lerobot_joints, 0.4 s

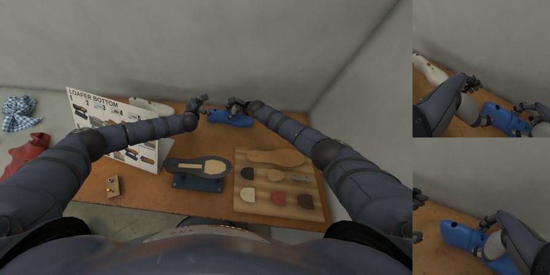R joints 46 21 -67 54 45 -27 51, 674 -107 57, 5 43 -90, 100 -8 1, 37, tips 15 18 124, 23 68 126, 7 72 125, -10 43 56, -22 42 51. L joints 52 20 -88 77 -4 -52 147, 649 14 126, 44 -58 -69, -79 -61 1, 70, tips 15 -5 124, 21 -89 125, 4 -89 125, -12 -90 122, -27 -92 108. Torso joints 810. Base. Camera 118 1 745, 51 1 -86, 1 -100 0
{"right_j1.pos": 46.4, "right_j2.pos": 21.5, "right_j3.pos": -66.8, "right_j4.pos": 54.4, "right_j5.pos": 44.6, "right_j6.pos": -26.5, "right_j7.pos": 51.0, "right_grip.pos": 39, "right_thumb_x.pos": 15.1, "right_thumb_y.pos": 18.0, "right_thumb_z.pos": 124.4, "right_index_x.pos": 23.3, "right_index_y.pos": 67.8, "right_index_z.pos": 125.9, "right_middle_x.pos": 6.8, "right_middle_y.pos": 72.4, "right_middle_z.pos": 125.3, "right_ring_x.pos": -9.9, "right_ring_y.pos": 43.1, "right_ring_z.pos": 55.5, "right_little_x.pos": -21.8, "right_little_y.pos": 42.2, "right_little_z.pos": 50.8, "left_j1.pos": 51.9, "left_j2.pos": 20.0, "left_j3.pos": -87.7, "left_j4.pos": 76.8, "left_j5.pos": -4.4, "left_j6.pos": -51.5, "left_j7.pos": 147.4, "left_grip.pos": 72, "left_thumb_x.pos": 15.1, "left_thumb_y.pos": -4.8, "left_thumb_z.pos": 124.3, "left_index_x.pos": 21.0, "left_index_y.pos": -89.3, "left_index_z.pos": 125.2, "left_middle_x.pos": 4.0, "left_middle_y.pos": -89.4, "left_middle_z.pos": 125.4, "left_ring_x.pos": -12.5, "left_ring_y.pos": -89.6, "left_ring_z.pos": 121.6, "left_little_x.pos": -27.4, "left_little_y.pos": -91.7, "left_little_z.pos": 108.3, "t1.pos": 809.9, "forward.pos": 0.0, "left.pos": 0.0, "turn_left.pos": 0.0}

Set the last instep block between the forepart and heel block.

{"right_j1.pos": 46.3, "right_j2.pos": 21.1, "right_j3.pos": -66.9, "right_j4.pos": 53.6, "right_j5.pos": 44.8, "right_j6.pos": -26.1, "right_j7.pos": 50.6, "right_grip.pos": 23, "right_thumb_x.pos": 16.3, "right_thumb_y.pos": 34.6, "right_thumb_z.pos": 121.4, "right_index_x.pos": 22.2, "right_index_y.pos": 59.0, "right_index_z.pos": 123.8, "right_middle_x.pos": 6.5, "right_middle_y.pos": 64.6, "right_middle_z.pos": 123.2, "right_ring_x.pos": -10.1, "right_ring_y.pos": 43.3, "right_ring_z.pos": 55.3, "right_little_x.pos": -21.3, "right_little_y.pos": 41.7, "right_little_z.pos": 51.1, "left_j1.pos": 51.9, "left_j2.pos": 20.0, "left_j3.pos": -87.7, "left_j4.pos": 76.8, "left_j5.pos": -4.4, "left_j6.pos": -51.5, "left_j7.pos": 147.4, "left_grip.pos": 73, "left_thumb_x.pos": 15.0, "left_thumb_y.pos": -4.9, "left_thumb_z.pos": 124.3, "left_index_x.pos": 21.0, "left_index_y.pos": -89.3, "left_index_z.pos": 125.1, "left_middle_x.pos": 4.1, "left_middle_y.pos": -88.8, "left_middle_z.pos": 125.4, "left_ring_x.pos": -12.5, "left_ring_y.pos": -90.2, "left_ring_z.pos": 121.6, "left_little_x.pos": -27.2, "left_little_y.pos": -91.6, "left_little_z.pos": 108.4, "t1.pos": 809.9, "forward.pos": 0.0, "left.pos": 0.0, "turn_left.pos": 0.0}
